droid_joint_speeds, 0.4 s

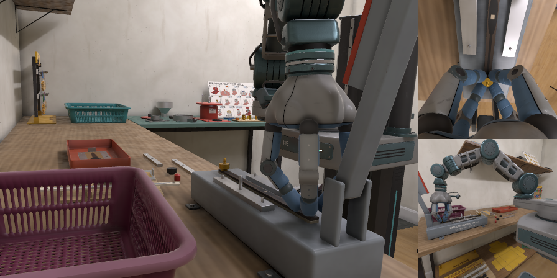R joints 8 -58 44 74 -8 59 -74, 521 371 89, -2 8 -100, -65 76 8, 13, tips 0 -16 157, 16 0 157, 0 16 157, -16 0 157. Torso joints 533. Camera 871 664 230, -54 -83 -15, -84 54 3

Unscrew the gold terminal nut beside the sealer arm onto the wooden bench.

[-0.02, 0.06, 0.02, -0.05, -0.09, 0.05, -0.02, 1.00, 0.000, 0.000, 0.000, 0.000, 0.000, 0.000, 0.000, 0.000, 0.000, 0.000, 0.000, 0.000, 0.000]
